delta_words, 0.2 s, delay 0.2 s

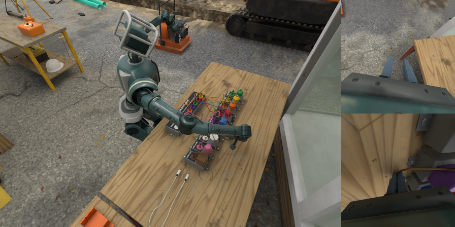R 336 966 662, -6 89 45, -94 -20 27, 3. L 43 682 1524, 51 79 35, 57 -1 -82, 27. Base. Camera 988, -3 74 67, 100 4 0

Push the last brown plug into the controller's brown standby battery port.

R right 28 down 2 near 33 tipnear 2 cw 12 tipright 6 close 3 L right 0 B500500500
